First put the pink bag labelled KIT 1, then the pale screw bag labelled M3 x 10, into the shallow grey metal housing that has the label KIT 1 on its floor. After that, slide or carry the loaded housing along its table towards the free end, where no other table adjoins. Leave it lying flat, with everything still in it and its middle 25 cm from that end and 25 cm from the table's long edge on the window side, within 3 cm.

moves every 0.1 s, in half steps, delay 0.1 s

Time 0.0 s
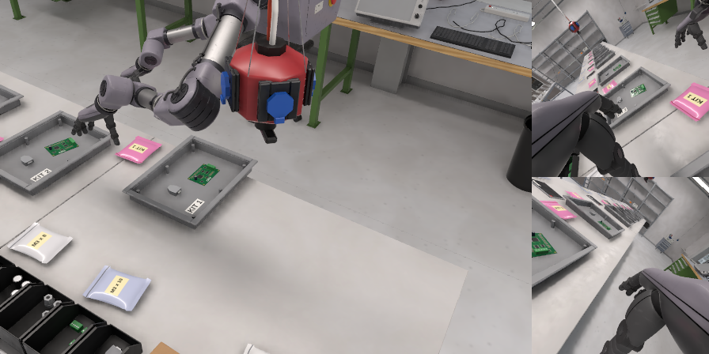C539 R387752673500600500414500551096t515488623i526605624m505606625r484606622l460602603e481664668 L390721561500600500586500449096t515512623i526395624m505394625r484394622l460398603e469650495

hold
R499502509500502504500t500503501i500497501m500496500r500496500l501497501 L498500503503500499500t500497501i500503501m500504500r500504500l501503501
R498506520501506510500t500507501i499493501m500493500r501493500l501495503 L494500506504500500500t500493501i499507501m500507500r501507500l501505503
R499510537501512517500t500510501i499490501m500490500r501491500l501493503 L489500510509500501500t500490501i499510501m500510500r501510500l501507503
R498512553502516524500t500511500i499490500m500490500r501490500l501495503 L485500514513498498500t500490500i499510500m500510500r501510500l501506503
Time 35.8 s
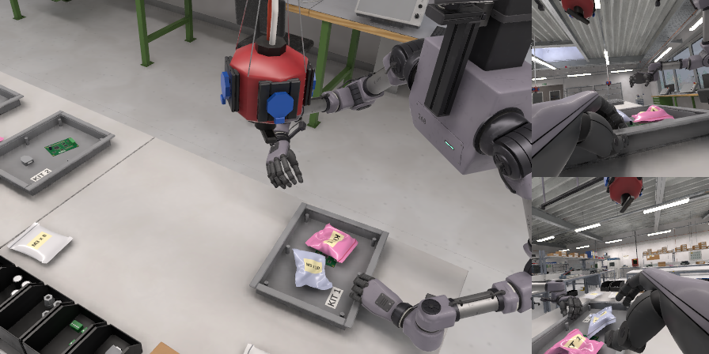C539 R539741540549558435453455424050t515514625i523579626m505579625r486580622l465580609e593716630 L587774470476563574576559475002t515458623i522438625m505444625r489447621l469438609e685728447

Ll497501500 B473543501
Ll497501500 B476538501
Ll497501500 B480532501
Ll497501499 B483528501
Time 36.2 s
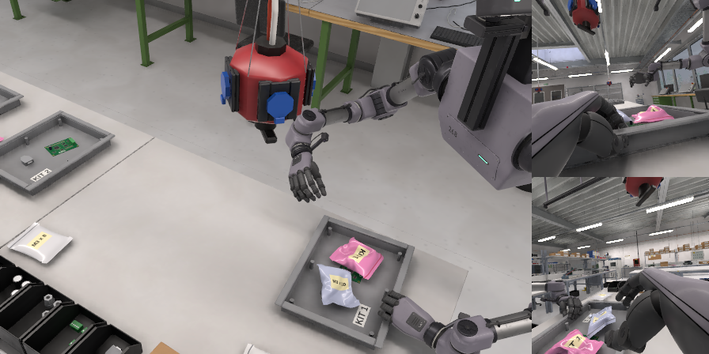C539 R555741527549558435453455424050t515514625i523579626m505579625r486580622l465580609e609716617 L603774457475563574576559475002t515458623i522438625m505444625r489447621l469438609e701728434

Ll496501499 B487522500
Ll496500500 B490515500
Ll496499500 B494509500
hold
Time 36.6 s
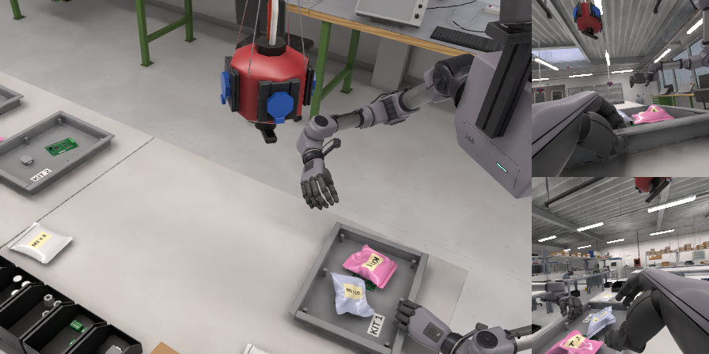C539 R562741521549558435453455424050t515514625i523579626m505579625r486580622l465580609e618716610 L610774451475563574576559475002t515458623i522438625m505444625r489447621l469437609e710728427

hold
hold
hold
hold
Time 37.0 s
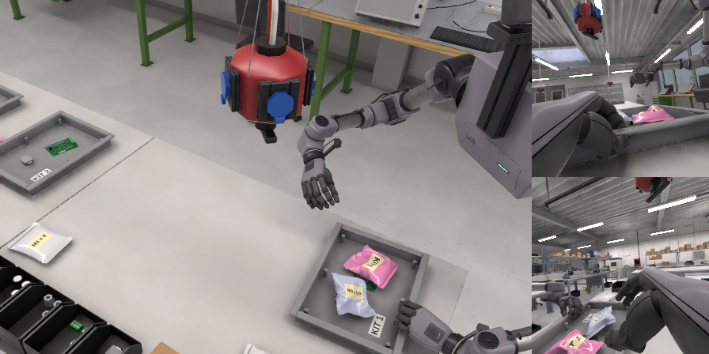C539 R562741521549559435453455424050t515514625i523579626m505579625r486580622l465580609e619716609 L611774451475563574576559475002t515458623i522438625m505444625r489447621l468437609e711728426

L500500500
hold
Lt501489496i500507498m500504498l500499500
Lt500497499i500502499m500501499r500501500l500499500
Lt500501500i500499500m500499500r500499500
hold
Li500499500m500499500r500499500l500499500
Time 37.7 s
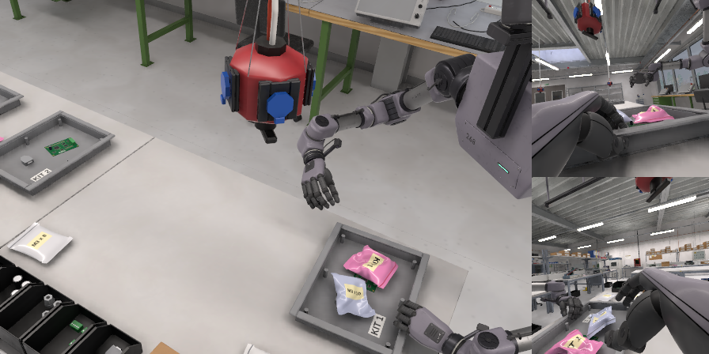C539 R562741521549559435453455424050t515514625i523579626m505579625r486580622l465580609e619716609 L611774451475563574576559475006t515461624i522436625m505443625r489446621l468436609e711728426

Lt501500500i500499500m500499500r500498500
Lt501503500i500497500m500497500r500496500l499496500
Lt500510500i501493500m500492500r499490500l499493500
Lt500516500i501490500m500489500r499487500l498490501
Lt500515500i501489500m500488500r499486501l498489501
Lt500513500i501490500m500489500r499488501l498490500
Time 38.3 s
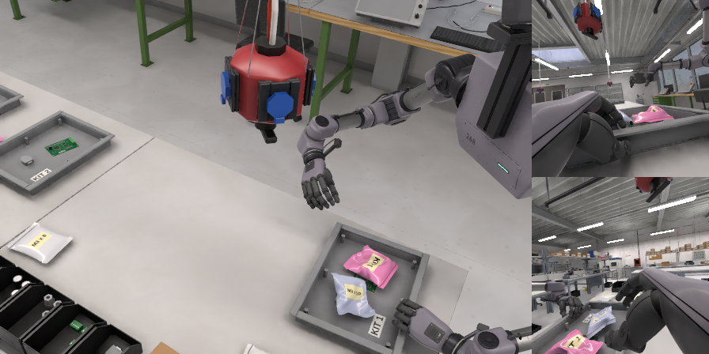C539 R562741521549559435453455424050t515514625i523579626m505579625r486580622l465580609e619716609 L611774451475563574576559475023t515470624i523429625m505435625r488436621l467428609e711728426

Lt500511500i501490500m500489500r499489500l498489500
Lt500510500i501491500m500490500r499490500l498491500
Li500495500
Li500499500l500500499
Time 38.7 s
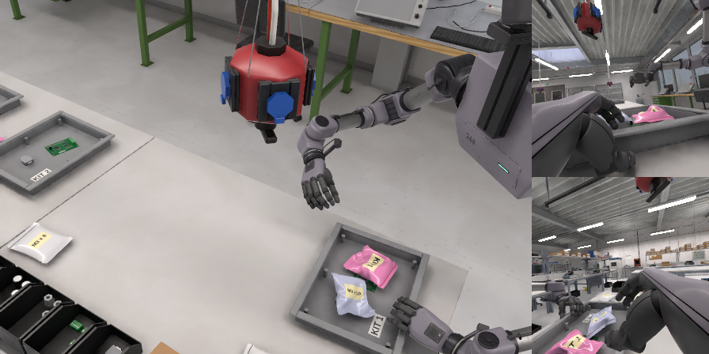C539 R562741521549559435453455424050t515514625i523579626m505579625r486580622l465580609e619716609 L611774451475563574576559475052t515485624i524416625m505420625r486421622l464413610e711728426

Li500502500l500500499
Ll500502500
L501498498i500503500l500502500
L504494498l501503501
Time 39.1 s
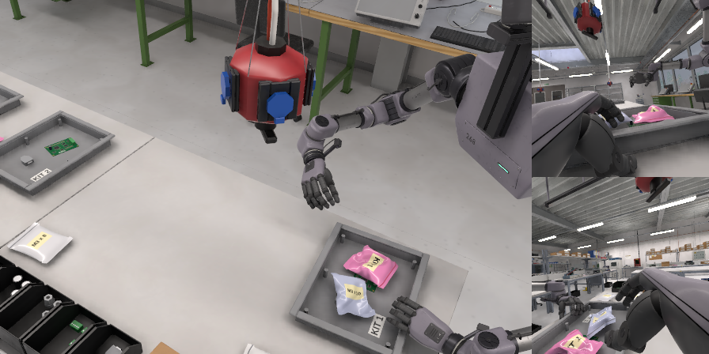C539 R562741521549559435453455424050t515514625i523579626m505579625r486580622l465580609e619716609 L611774451475563574577559475057t515489624i524416625m505418625r486417622l463413609e711728426

L507492497l501503500
L507492497
L507492497
L507492497
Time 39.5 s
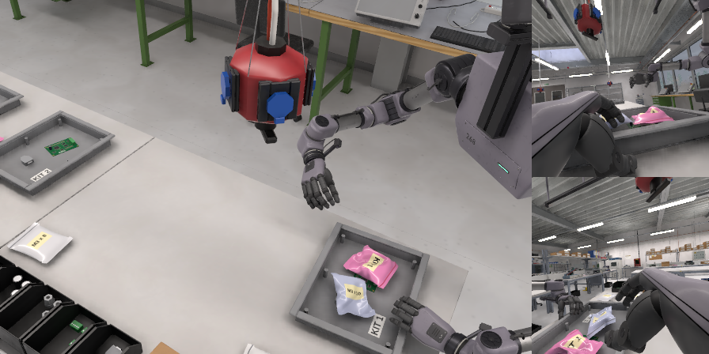C539 R562741521549559435453455424050t515514625i523579626m505579625r486580622l465580609e619716609 L612773450476563574577559475056t515489624i524418625m505418625r486417622l464417609e713727424

L507494497
L504492498
L501482498
L500466500
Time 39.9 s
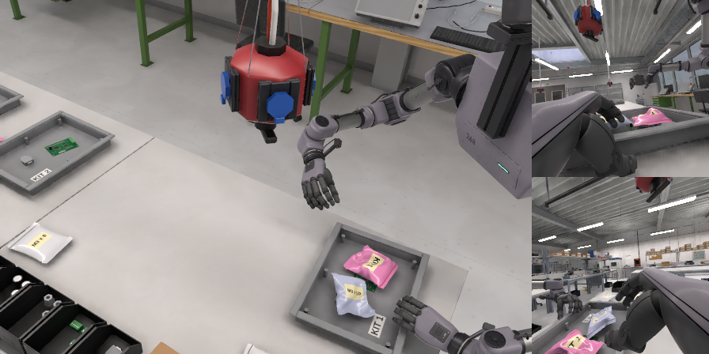C539 R562741521549559435453455424050t515514625i523579626m505579625r486580622l465580609e619716609 L613771450476563574577559475056t515489624i524418625m505418625r486417622l464417609e714726423

L503452499
L507442497503498499500
L515432490505494496500
L523426486507492492500
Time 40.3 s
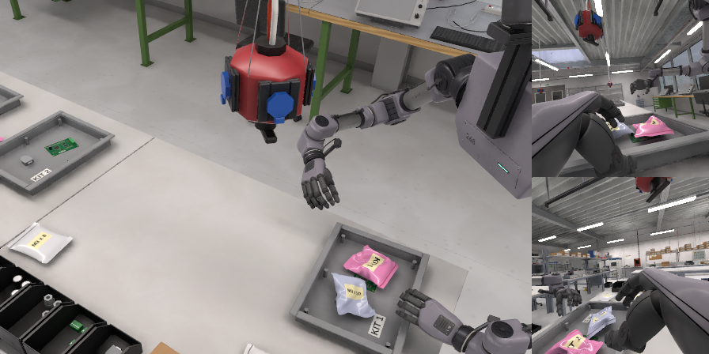C539 R562741521549559435453455424050t515514625i523579626m505579625r486580622l465580609e619716609 L613762450475563574577559475056t515489624i524418625m505418625r486417622l464417609e718721417

L528428484510492492500
L527434486510492492500
L522450490509492494500
L516468493506494494500
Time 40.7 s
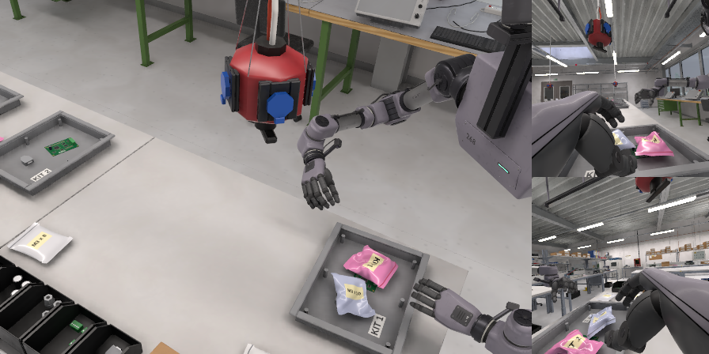C539 R562741521549558435453455424050t515514625i523579626m505579625r486580622l465580609e619716609 L619747447475560576581556483056t515489624i524418625m505417625r486417622l464417609e723702396

L508486495
hold
hold
hold
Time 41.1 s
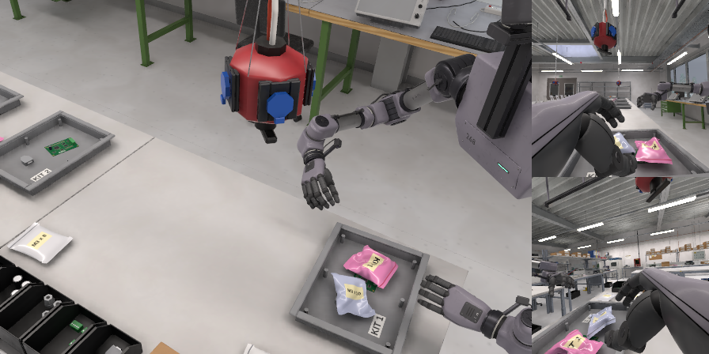C539 R562741521549558435453455424050t515514625i523579626m505579625r486580622l465580609e619716609 L621743445474559576583554486056t515489624i524418625m505417625r486417622l464417609e721692386

hold
hold
hold
hold
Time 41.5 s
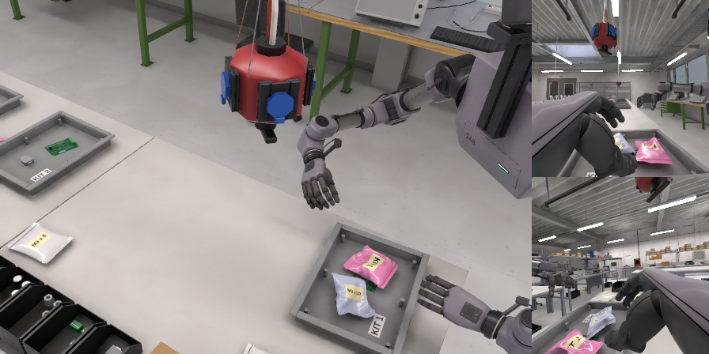C539 R562741521549559435453455424050t515514625i523579626m505579625r486580622l465580609e619716609 L621743445474559576583554486056t515489624i524418625m505417625r486417622l464417609e721692386

hold
hold
hold
hold
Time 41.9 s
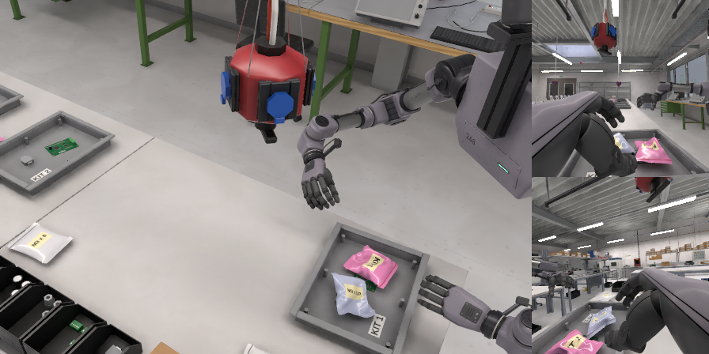C539 R562741521549559435453455424050t515514625i523579626m505579625r486580622l465580609e619716609 L621743445474559576583554486056t515489624i524418625m505417625r486417622l464417609e721692386

done
